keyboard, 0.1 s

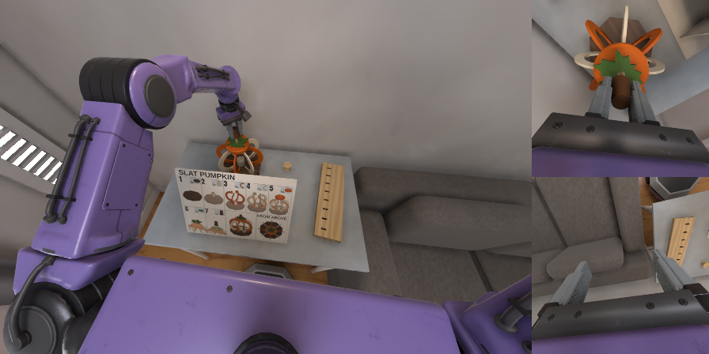R 583 244 64, 0 100 0, -99 0 14, 94. L -124 516 535, 0 100 0, -83 0 -55, 28. Base. Head 8 58. Camera 764, 0 85 53, 100 0 0

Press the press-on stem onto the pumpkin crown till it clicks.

L> f2 s1 x28
